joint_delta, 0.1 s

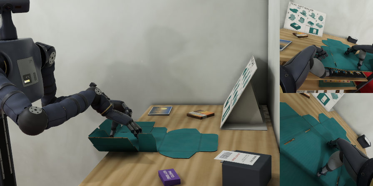R joints 59 26 -79 106 27 -77 66, 529 -18 14, 4 1 -100, 98 21 4, 96, tips 14 -14 122, 21 105 125, 4 105 125, -13 107 122, -28 104 102. L joints -19 28 0 127 46 -34 39, 447 167 47, 33 -77 -55, -94 -26 -20, 51, tips 15 -14 125, 21 -80 125, 4 -79 126, -12 -80 122, -27 -82 109. Torso joints 665. Base. Camera 975 -1390 510, -26 94 -21, 97 25 -6

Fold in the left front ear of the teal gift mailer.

R493496495474517514489500t502504502i500502500m501505502l500499500 L591525479455543437528499t500499500i500500499m500500500r500500500l500500500 T499 B500500500
